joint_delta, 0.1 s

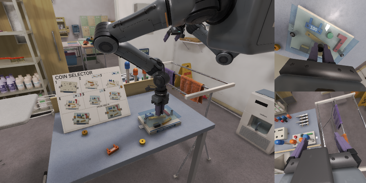R joints 36 5 -31 109 0 -99 32, 608 -71 419, 70 0 -72, 0 -100 0, 94. L joints 65 54 -121 125 -52 -40 -13, 220 246 66, 0 0 -100, 28 -96 0, 19. Torso joints 676. Base. Camera -359 627 547, 83 -35 -45, -39 -92 -2

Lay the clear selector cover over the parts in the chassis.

L491497499488513499488481 B500500500
